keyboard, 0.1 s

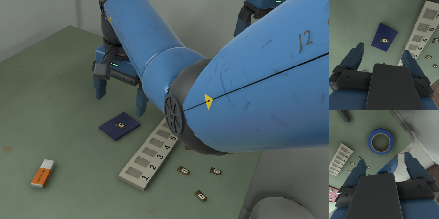R 250 335 665, 0 100 0, 90 0 44, 94. L -52 440 536, 0 100 0, 89 0 -45, 94. Camera 1322, 7 65 76, 99 -10 0

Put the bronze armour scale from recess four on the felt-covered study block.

L> r13
